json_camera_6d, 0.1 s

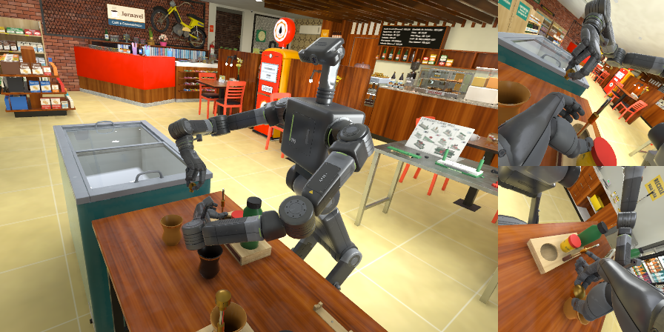R -218 74 1115, -25 95 20, 84 32 -45, 20, tips 15 28 124, 24 63 126, 6 63 125, -11 43 56, -22 42 51. L -109 163 1061, 61 7 79, 72 37 -59, 44, tips 15 -18 125, 21 -77 125, 4 -77 125, -13 -77 122, -28 -79 109. Base. Camera 703, 10 -92 -38
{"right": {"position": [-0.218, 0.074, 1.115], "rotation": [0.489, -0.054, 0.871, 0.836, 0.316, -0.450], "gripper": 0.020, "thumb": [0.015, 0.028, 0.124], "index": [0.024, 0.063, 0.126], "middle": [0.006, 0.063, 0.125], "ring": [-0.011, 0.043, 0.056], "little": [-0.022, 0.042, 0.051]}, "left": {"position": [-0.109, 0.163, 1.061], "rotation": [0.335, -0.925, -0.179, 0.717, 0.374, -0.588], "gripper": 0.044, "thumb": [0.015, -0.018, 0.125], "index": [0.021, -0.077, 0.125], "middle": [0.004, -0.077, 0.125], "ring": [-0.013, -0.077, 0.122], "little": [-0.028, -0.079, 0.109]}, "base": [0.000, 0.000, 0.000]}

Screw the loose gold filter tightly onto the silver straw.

{"right": {"position": [-0.182, 0.061, 1.092], "rotation": [0.288, -0.129, 0.949, 0.930, 0.276, -0.244], "gripper": 0.005, "thumb": [0.018, 0.054, 0.115], "index": [0.021, 0.048, 0.120], "middle": [0.006, 0.052, 0.120], "ring": [-0.011, 0.043, 0.055], "little": [-0.022, 0.042, 0.051]}, "left": {"position": [-0.109, 0.163, 1.061], "rotation": [0.335, -0.925, -0.179, 0.718, 0.373, -0.588], "gripper": 0.043, "thumb": [0.015, -0.018, 0.125], "index": [0.021, -0.076, 0.125], "middle": [0.004, -0.076, 0.125], "ring": [-0.013, -0.077, 0.121], "little": [-0.027, -0.078, 0.109]}, "base": [0.000, 0.000, 0.000]}
